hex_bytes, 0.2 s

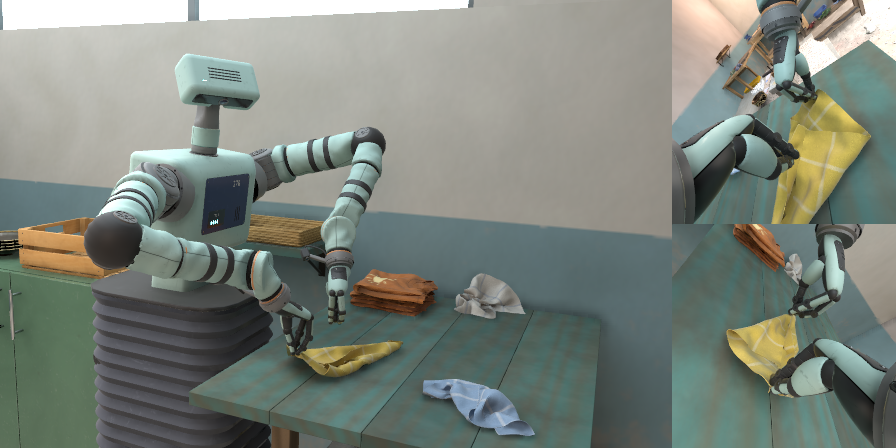R -70 462 1224, 0 100 0, 88 0 47, 0, tips 11 34 106, 18 38 104, 3 39 106. L 8 430 1325, 0 100 0, -10 0 100, 0, tips 11 -39 102, 21 -41 105, 2 -42 105. Base. Camera 1324, 0 16 99, 100 -3 0

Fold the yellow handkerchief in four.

7FD80081273A7ED81BFFF8008008008008008008008008008237C98058177FA839DD07FA8B981E80A7608247EC773813800800800
